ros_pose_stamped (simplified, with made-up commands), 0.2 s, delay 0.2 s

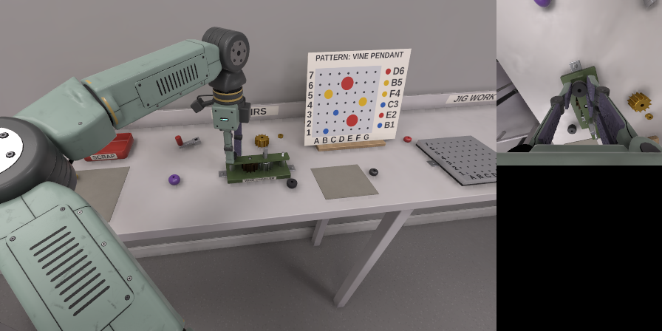R 719 39 72, 0 0 -100, 98 -18 0, 25. Camera 240 -1 444, 76 0 -66, -1 -100 0
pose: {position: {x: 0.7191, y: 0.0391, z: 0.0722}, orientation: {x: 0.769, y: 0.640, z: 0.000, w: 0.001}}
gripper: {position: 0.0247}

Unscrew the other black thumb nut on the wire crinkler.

pose: {position: {x: 0.7191, y: 0.0402, z: 0.0712}, orientation: {x: 0.491, y: 0.871, z: 0.000, w: 0.002}}
gripper: {position: 0.0000}
